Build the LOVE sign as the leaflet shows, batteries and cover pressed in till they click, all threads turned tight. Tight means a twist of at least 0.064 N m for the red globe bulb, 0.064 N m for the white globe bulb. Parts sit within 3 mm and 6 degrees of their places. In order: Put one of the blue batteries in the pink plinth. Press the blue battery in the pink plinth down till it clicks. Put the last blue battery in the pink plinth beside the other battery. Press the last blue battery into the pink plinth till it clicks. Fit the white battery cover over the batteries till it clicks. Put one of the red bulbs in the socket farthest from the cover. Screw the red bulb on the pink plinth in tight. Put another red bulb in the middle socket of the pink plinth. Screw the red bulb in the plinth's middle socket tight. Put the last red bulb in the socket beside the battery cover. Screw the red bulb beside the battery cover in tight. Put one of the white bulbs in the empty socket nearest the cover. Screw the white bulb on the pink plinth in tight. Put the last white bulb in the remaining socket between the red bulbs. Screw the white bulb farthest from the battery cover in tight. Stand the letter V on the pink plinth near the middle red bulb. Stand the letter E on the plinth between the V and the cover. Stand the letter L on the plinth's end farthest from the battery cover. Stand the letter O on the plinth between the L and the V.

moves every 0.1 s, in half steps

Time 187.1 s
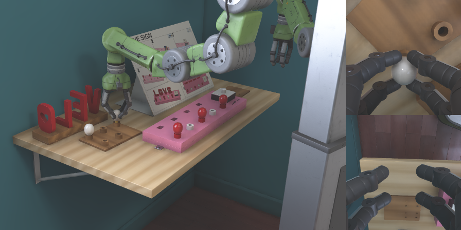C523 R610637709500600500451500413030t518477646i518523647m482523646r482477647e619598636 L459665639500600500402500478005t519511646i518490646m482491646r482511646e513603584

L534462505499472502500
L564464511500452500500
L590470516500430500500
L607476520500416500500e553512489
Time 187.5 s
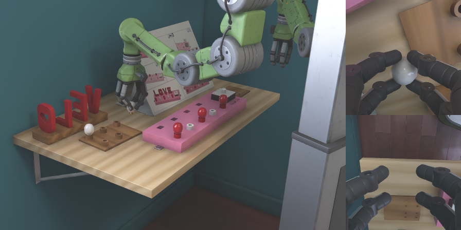C523 R610637709500600500451500413030t518477646i518523647m482523646r482477647e619598636 L475659642499600500420499441005t519511646i518490646m482490646r482511646e520605582

L615480523501408498500
L617484524501406498500
L617488524501406498500
L615488523501408498500
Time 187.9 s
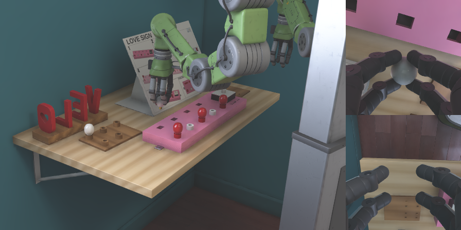C523 R610637709500600500451500413030t518477646i518523647m482523646r482477647e619598636 L500655647499600500476500403005t519511646i518490646m482490646r482511646e531609579

L615488523501408498500
L617490524501408498500
L617490522501406498500
L613492522501410498500
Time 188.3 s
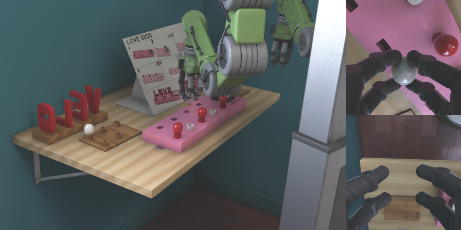C523 R610637709500600500451500413030t518477646i518523647m482523646r482477647e619598636 L525653652499600500544501410005t519511646i518490646m482490646r482511646e539612579

L605494521501416498500
L588500516501428498500
L564506510501446498500
L539506505501468498500
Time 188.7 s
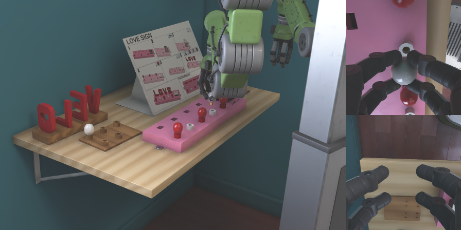C523 R610637710500600500451500413030t518477646i518523647m482523646r482477647e619598636 L542654656499600500580500440005t519511646i518490646m482490646r482511646e545614582

L515502501501486498500
hold
hold
hold
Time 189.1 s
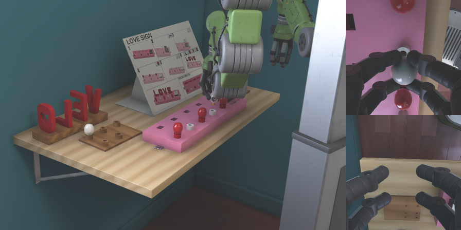C523 R610637709500600500451500413030t518477646i518523647m482523646r482477647e619598636 L543654656500600500582500443005t519511646i518490646m482490646r482511646e545615582

hold
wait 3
L499514497
L499526497
L499526497
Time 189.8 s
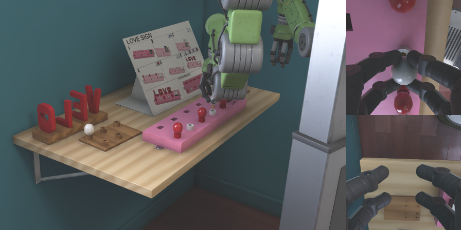C523 R610637709500600500451500413030t518477646i518523647m482523646r482477647e619598636 L543657656500600500582500443005t519511646i518490646m482490646r482511646e545616582

L498518499
L499516497
L501514498502508501500
L501508496500548500500
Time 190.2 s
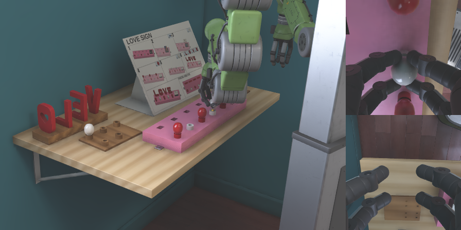C523 R610637709500600500451500413030t518477646i518523647m482523646r482477647e619598636 L543660656500600500581500441004t519511646i518490646m482491646r482510646e545618582

L499506496500592500500
L499506496500612500500
L499506496499618502500
L499506496497618501500
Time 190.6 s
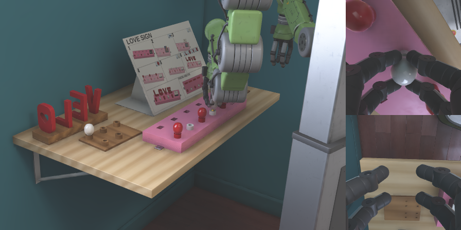C523 R610637709500600500451500413030t518477646i518523647m482523646r482477647e619598636 L543660656500600501519501402004t519511646i518490646m482491646r482510646e545617581

L499506496498618499500
L499506496498618499500
L499506496500618500500
L499506496500616500500
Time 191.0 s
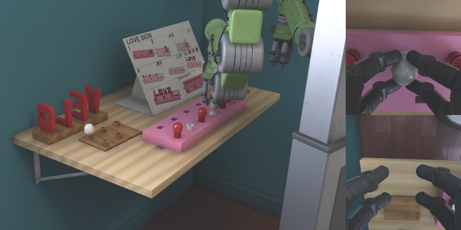C523 R610637709500600500451500413030t518477646i518523647m482523646r482477647e619598636 L543660656500600500437500423004t519510646i518490646m482491646r482510646e545615581

L499506496499616502500
L499506496499618502500
L499506496500618500500
L498506495500618500500
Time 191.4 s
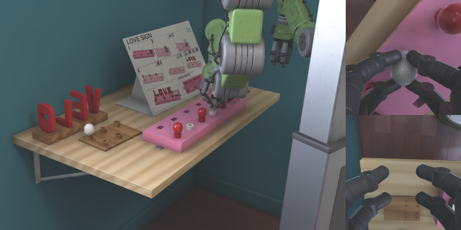C523 R610637709500600500451500413030t518477646i518523647m482523646r482477647e619598636 L543661656500600501400500498004t519510646i518490646m482491646r482510646e545614580

L498506495499618502500
L499506496499618502500
L499506496497616501500
L497506497498618499500
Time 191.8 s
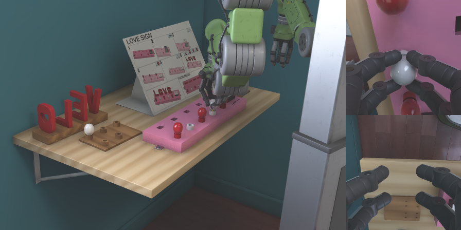C523 R610637709500600500451500413030t518477646i518523647m482523646r482477647e619598636 L543661656500600500434500575004t519510646i518490646m482491646r482510646e545611580

L497506497500618500500
L499506496500616500500
L499506496500618500500
L499506496500618500500
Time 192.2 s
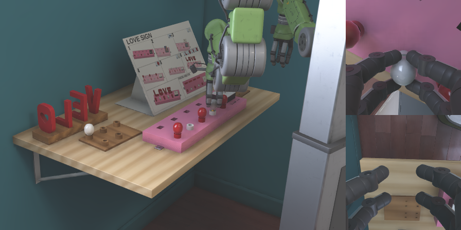C523 R610637709500600500451500413030t518477646i518523647m482523646r482477647e619598636 L543661656500600500514500599004t519510646i518490646m482491646r482510646e545609580

L499506497500618500500
L499506496499618502500
L499504496500618500500
L499504497500616500500
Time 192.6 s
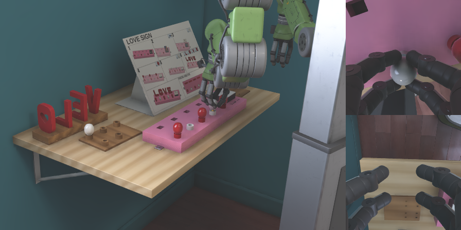C523 R610637709500600500451500413030t518477646i518523647m482523646r482477647e619598636 L543661656500600500585500553004t519510646i518490646m482491646r482510646e545606579

L499504497500616500500
L499504496500618500500
L499504496500612500500i501510496m501508497
L499504496500580500500
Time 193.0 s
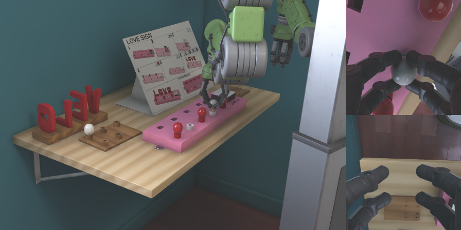C523 R610637709500600500451500413030t518477646i518523647m482523646r482477647e619598636 L543661656500600500596500471004t519510646i518490646m482491646r482510646e545603579

L499504496500548500500
L499504496500532500500
L499504496500528500500
L499504496498528499500
